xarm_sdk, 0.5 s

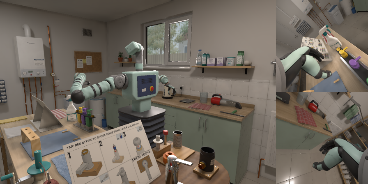R 31 -561 231, 0 0 -100, -72 -69 0, 40, tips 12 13 104, 18 66 105, 3 66 105. L 362 398 289, 0 0 -100, -99 -12 0, 44, tips 13 -11 104, 18 -68 105, 3 -67 105. Base. Camera -973 1001 571, 69 -70 -17, -71 -70 -1
right.set_servo_cartesian([30.7, -561.2, 230.7, 179.8, 0.1, -46.0])
right.set_gripper_position(425)
right.move_thumb(12.4, 12.7, 104.2)
right.move_index(17.9, 65.6, 105.4)
right.move_middle(3.3, 65.7, 105.2)
left.set_servo_cartesian([362.0, 397.7, 289.0, 179.9, 0.1, -83.3])
left.set_gripper_position(461)
left.move_thumb(12.6, -11.4, 104.2)
left.move_index(17.9, -68.0, 105.3)
left.move_middle(3.2, -67.5, 105.0)
base.move(0.0, 0.0, 0.0)

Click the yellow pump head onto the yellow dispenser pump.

finish()
